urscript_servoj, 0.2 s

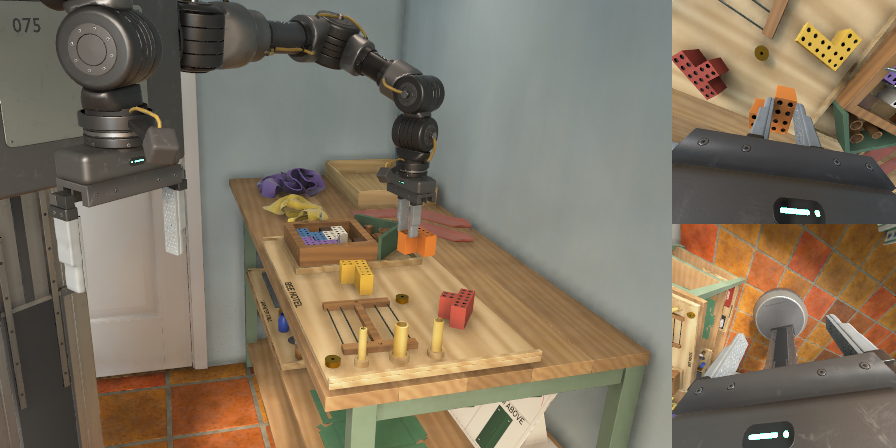R joints 113 18 -98 135 -74 15 -152, 367 -123 347, 0 0 -100, 0 -100 0, 110. L joints 84 91 -107 99 -67 -3 -20, 308 634 156, 0 0 -100, -89 45 0, 28. Torso joints 840. Base. Camera 858 -491 593, -52 79 -33, 83 56 3
servoj([1.9699, 0.3218, -1.7112, 2.3638, -1.2899, 0.2575, -2.6606]) # right
rq_move(0) # right
servoj([1.4645, 1.5869, -1.8693, 1.7222, -1.1680, -0.0592, -0.3420]) # left
rq_move(190) # left
set_torso([0.840])
set_base([0.000, 0.000, 0.0000])

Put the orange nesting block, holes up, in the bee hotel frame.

servoj([1.9722, 0.3237, -1.7099, 2.3643, -1.2900, 0.2600, -2.6614]) # right
servoj([1.5264, 1.6961, -1.9270, 1.7741, -1.1742, -0.0705, -0.0950]) # left
rq_move(253) # left
set_torso([0.839])
set_base([0.000, 0.000, -0.0003])
